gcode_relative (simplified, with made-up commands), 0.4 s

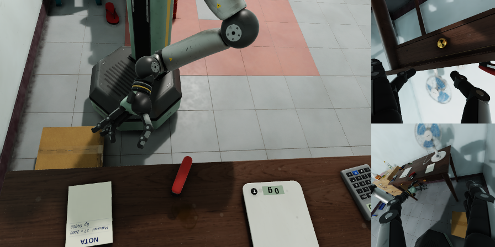R 518 -33 1025, 28 87 -40, 81 -44 -39, 126, tips 0 -75 145, 23 74 147, 0 74 147, -23 74 147. L 462 468 753, 85 46 -28, -38 88 30, 73, tips 0 46 145, 23 -101 131, 0 -44 147, -23 -101 131. Camera 648 745 1449, -43 -23 -87, -64 76 11

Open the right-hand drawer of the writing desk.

T1 G91 G1 X0.0 Y-0.1 Z0.0
T2 G91 G1 X1.7 Y8.8 Z-20.9 A-10.5 B-2.1 C11.1 S72.2
